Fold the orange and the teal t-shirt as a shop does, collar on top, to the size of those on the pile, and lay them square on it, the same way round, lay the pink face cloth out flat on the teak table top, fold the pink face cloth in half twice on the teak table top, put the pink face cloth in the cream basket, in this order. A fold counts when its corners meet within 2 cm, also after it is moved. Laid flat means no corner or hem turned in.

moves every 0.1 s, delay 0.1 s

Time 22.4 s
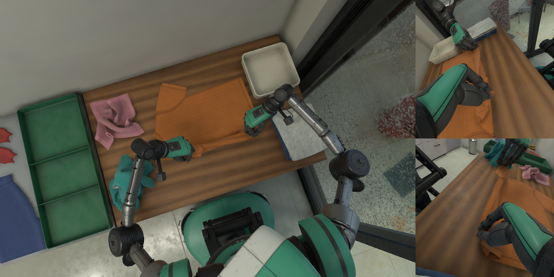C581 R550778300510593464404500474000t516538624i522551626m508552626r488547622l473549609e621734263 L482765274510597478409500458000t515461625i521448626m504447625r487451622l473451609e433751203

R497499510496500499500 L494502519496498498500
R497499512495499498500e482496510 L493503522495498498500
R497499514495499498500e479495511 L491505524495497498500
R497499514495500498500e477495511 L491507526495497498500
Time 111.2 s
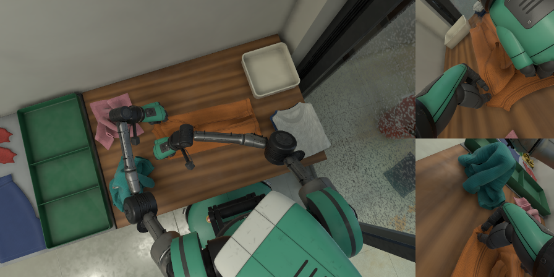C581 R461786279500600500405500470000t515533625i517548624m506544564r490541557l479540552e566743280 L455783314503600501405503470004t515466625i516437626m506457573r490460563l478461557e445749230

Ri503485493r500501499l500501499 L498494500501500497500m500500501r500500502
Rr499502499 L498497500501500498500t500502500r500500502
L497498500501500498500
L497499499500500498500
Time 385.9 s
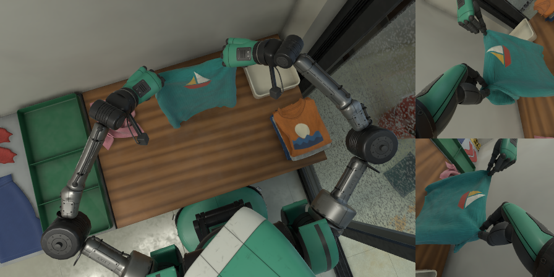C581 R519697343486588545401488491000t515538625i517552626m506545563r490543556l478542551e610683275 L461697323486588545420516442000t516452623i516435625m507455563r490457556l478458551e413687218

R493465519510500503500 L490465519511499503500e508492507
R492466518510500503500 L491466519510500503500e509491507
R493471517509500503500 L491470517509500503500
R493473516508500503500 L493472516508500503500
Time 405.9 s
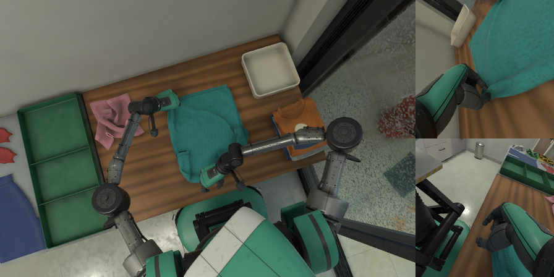C581 R508774246511594467405500469017t515524624i515570625m506544574r490540566l479539559e602700283 L465787333492596525405500469000t515462623i516445624m507455563r490457556l478458551e429723237

R503487503
hold
hold
hold
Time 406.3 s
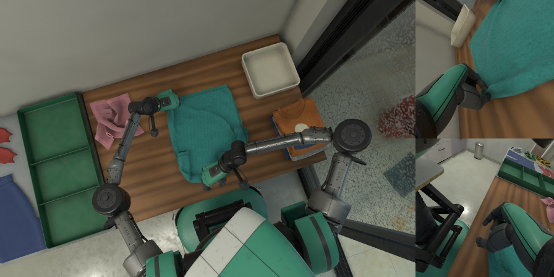C581 R510769247511594468405500469018t515524624i515570625m507544574r490540566l479539559e605697282 L465787333492596525405500469000t515462623i516445624m507455563r490457556l478458551e429722237

hold
R500500506t500499500i500501500
R499500512t500493500i500506500
R498500517t500487500i500512500
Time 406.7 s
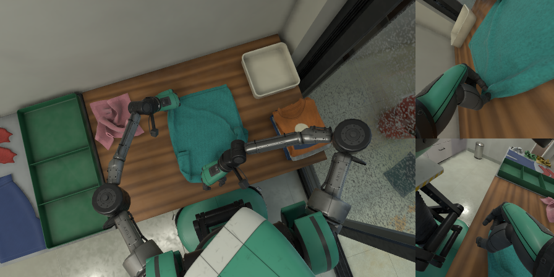C581 R510769248511594468405501469018t515524624i515571625m507544574r490540566l479539559e605697282 L465787333492596525405500469000t515462623i516445624m507455563r490457556l478458551e429722237

R498500518501500501500t500483500i500516500
R498501521t500482500i500517500
R498502523t500483500i500517500
R498502525501500500500e498502501
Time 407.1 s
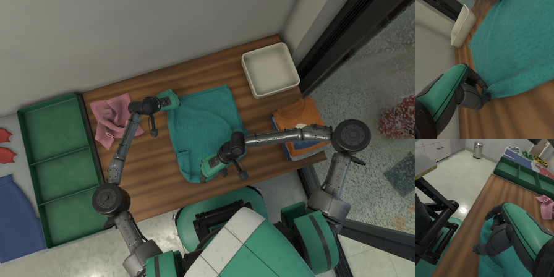C581 R509769256510594469405500469048t515504625i515590626m507544574r490540566l479539559e606699282 L465787333492596525405500469000t515462623i516445624m507455563r490457556l478458551e429722237

R498503526e495501502
R497503527501500500500
R497504528501500500500
R497503530
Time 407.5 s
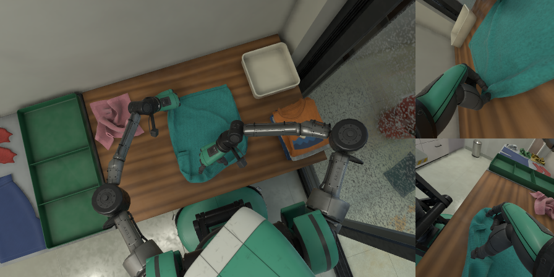C581 R508771267510595470405500469061t515496625i515599625m507544574r490540566l479539559e604701282 L465787333492596525405500469000t515462623i516445624m507455563r490457556l478458551e429723237

R498505531
R498508531
R497510531e489507504
R497513527e490506503
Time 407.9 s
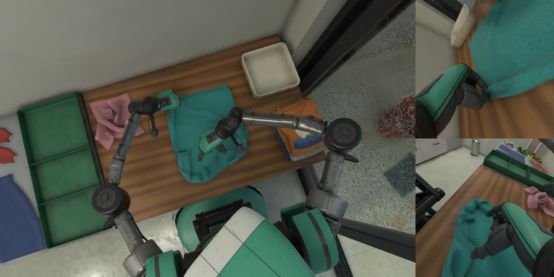C581 R507773279510595470405500469061t515496625i515599625m507544574r490540566l479539559e602704283 L465787333492596525405500469000t515462623i516445624m507455563r490457556l478458551e429723237

R498514522e490507503
R500514514
R502513508
R502513504
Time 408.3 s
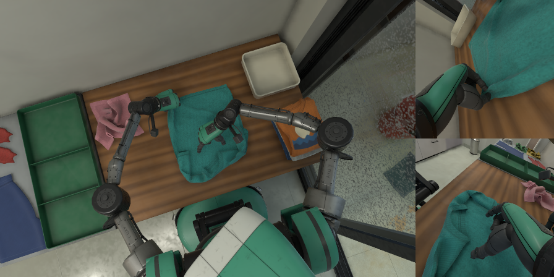C581 R506778287510595470405500469061t515496625i515599625m507544574r490540566l479539559e598707285 L465787333492596525405500469000t515462623i516445624m507455563r490457556l478458551e429723237

R502514502
R501513500
R501511500
R500507500
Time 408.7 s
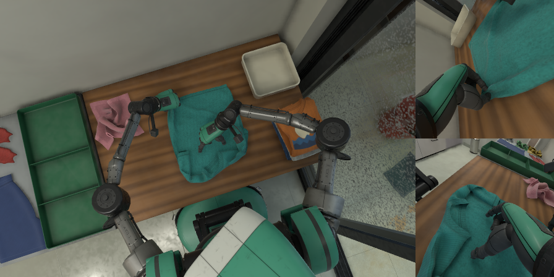C581 R507783287510595471405500469061t515496625i515599625m507544574r490540566l479539559e598710285 L465787333492596525405500469000t515462623i516445624m507455563r490457556l478458551e429723237

hold
hold
hold
R501501498
R502502496500500501500
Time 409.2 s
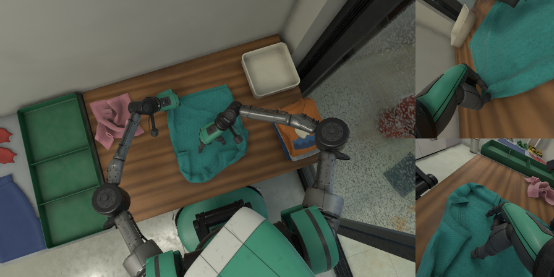C581 R507785287510595471405500469061t515496625i515599625m507544574r490540566l479539559e597711285 L465787333492596525405500469000t515462623i516445624m507455563r490457556l478458551e429723237

R503503493
R503502491
R504502488499501501500e507497498
R505501487
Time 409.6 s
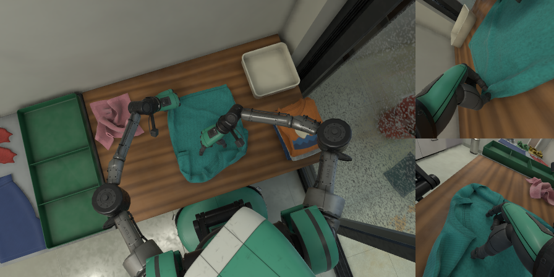C581 R508786284509595471405499469061t515496625i515599625m507544574r490540566l479539559e599711284 L465787333492596525405500469000t515462623i516445624m507455563r490457556l478458551e429723237

R506500486500500501500
R507500484
R508500483
R508499482
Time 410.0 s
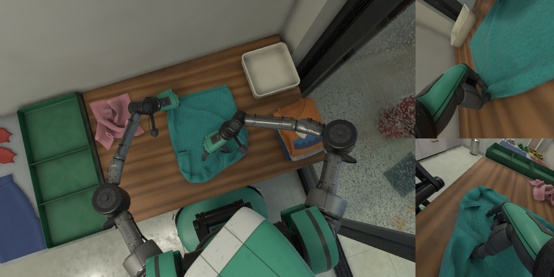C581 R511786278508595471405498469061t515496625i515599625m507544574r490540566l479539559e603710283 L465787333492596525405500469000t515462623i516445624m507455563r490457556l478458551e429723237

R508499482
R508500481e510495496
R509500482e509494496
R509499483
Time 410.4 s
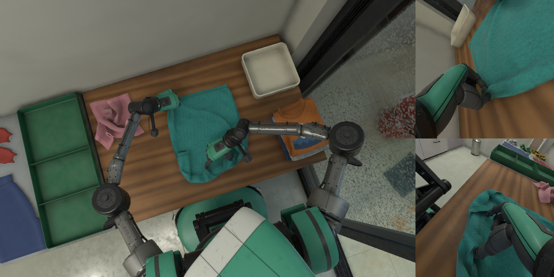C581 R514786270508595471405498469061t515496625i515599625m507544574r490540566l479539559e607709281 L465787333492596525405500469000t515462623i516445624m507455563r490457556l478458551e429723237

R509499484
R508500484
R507500486
R506499487
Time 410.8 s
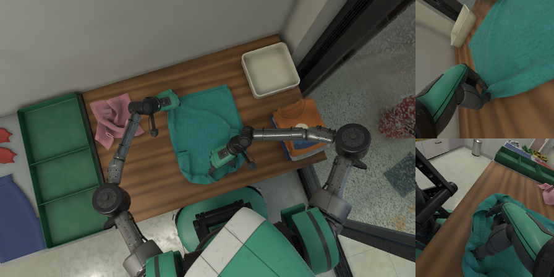C581 R517786264508595471405498469061t515496625i515599625m507544574r490540566l479539559e611708279 L465787333492596525405500469000t515462623i516445624m507455563r490457556l478458551e429722237

R505499489
R505499491
hold
hold
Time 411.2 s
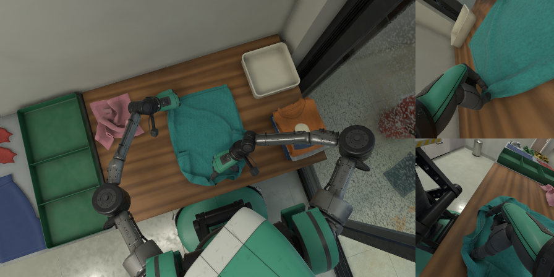C581 R519785260508595471405498469061t515496625i515599625m507544574r490540566l479539559e614707278 L465787333492596525405500469000t515462623i516445624m507455563r490457556l478458551e429722237

hold
hold
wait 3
R501500497
R502500494
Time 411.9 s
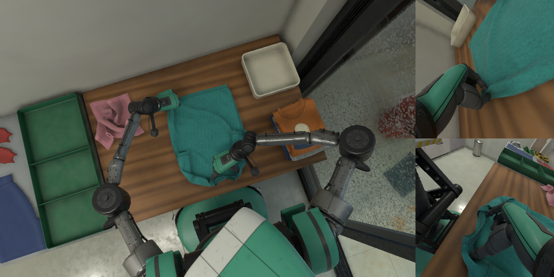C581 R519785260508595470405498469061t515496625i515599625m507544574r490540566l479539559e614707278 L465787333492596525405500469000t515462623i516445624m507455563r490457556l478458551e429722237

R503500492
R504500491e502496499
R504500489
R504500488
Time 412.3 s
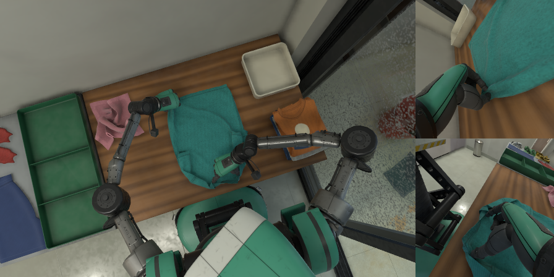C581 R521786256508595471405498469061t515496625i515599625m507544574r490540566l479539559e615707277 L465787333492596525405500469000t515462623i516445624m507455563r490457556l478458551e429722237

R504499487
R504500487
R504500487
R503500488499500499500
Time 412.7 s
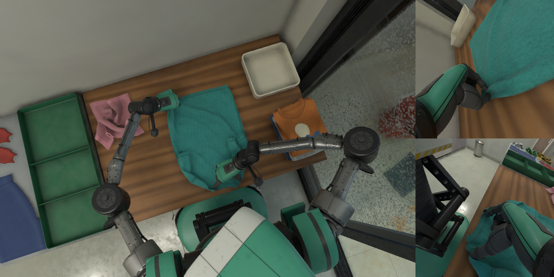C581 R522786251508595470405498469061t515496625i515599625m507544574r490540566l479539559e617706277 L465787333492596525405500469000t515462623i516445624m507455563r490457556l478458551e429723237

R503499488
R502499490
R502499491499500500500
R502499494
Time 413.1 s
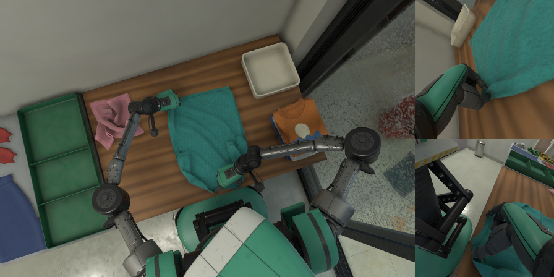C581 R524785246509595470405499469061t515496625i515599625m507544574r490540566l479539559e617706276 L465787333492596525405500469000t515462623i516445624m507455563r490457556l478458551e429723237

R501500496
hold
hold
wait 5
R500496500t500503500i500496500
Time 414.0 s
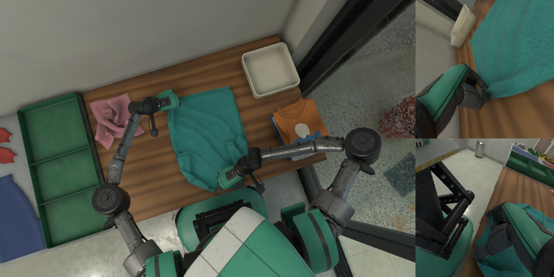C581 R524785245509595469405499469061t515496625i515599625m507544574r490540566l479539559e618706276 L465787333492596525405500469000t515462623i516445624m507455563r490457556l478458551e429723237

R500491500t500509500i500490500
R500487501t500511500i500488500e503491498
R500485501t500510500i500489500
R500483501t500510500i500489500
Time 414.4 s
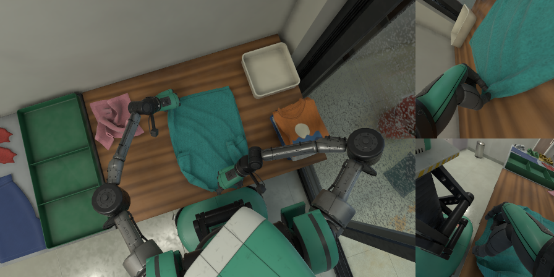C581 R524782245509595469405499469046t515505625i515587625m507544574r490540566l479539559e619705275 L465787333492596525405500469000t515462623i516445624m507455563r490457556l478458551e429723237

R499482501t500510500i500488500
R497481503501500500500t500509500i500489500
R493480506t500509500i500495500
R490480509502500499500t500499500i500497500
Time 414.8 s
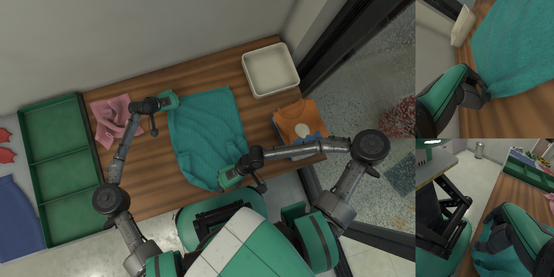C581 R523774245508595470405499469027t515516625i515574626m507544574r490540566l479539559e620702274 L465787333492596525405500469000t515462623i516445624m507455563r490457556l478458551e429723237

R487482512502500499500t501506498i501490498m500500499r500501499l500500499
R486485514503500500500t500503500i500498500m500500501r500500501l500499500
R486488515503500501500t500506499i500496499m499500500r499500500
R487491514503500501500t501511498i501492498m500500498r500500498l501500498e490492505
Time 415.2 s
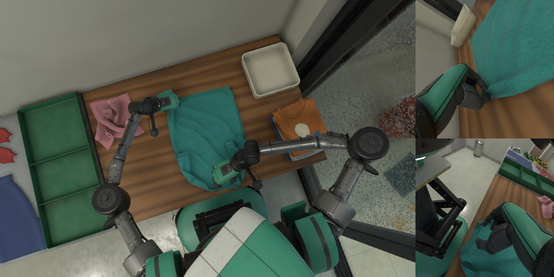C581 R518767250509596473405500469020t515521624i515568625m507544574r490540566l478539559e617698276 L465787333492596525405500469000t515462623i516445624m507455563r490457556l478458551e429723237

R488493514503500501500t500501500i500503500m500500501r500501500l501500500e489493505
R488495514504500501500t500497501m500500501r500500501l500500501e490494505
R489497513504500501500e492497504 Le500501500
R490497512503500501500e494496503
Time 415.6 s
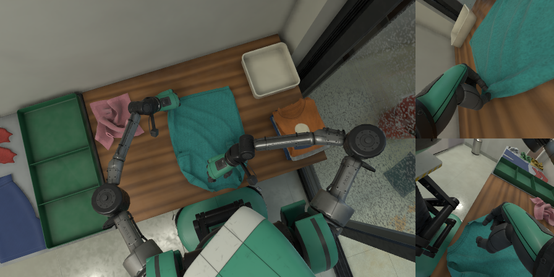C581 R513765256508597478405501469018t515524624i515570625m506544574r490540566l479539559e613696278 L465787333492596525405501469000t515462623i516445624m507455563r490457556l478458551e428723237

R492498510502500501500
R496501505
hold
hold
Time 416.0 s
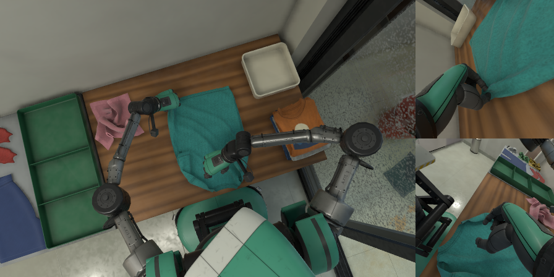C581 R511764259507598480405501469020t515522625i515571625m506544574r490540566l478539560e610695279 L465787333492596525405500469000t515462623i516445624m507455563r490457556l478458551e429722237

hold
R494500504501501501500
R488500507502501501500
R482500510504502501500
R479501512504503501500
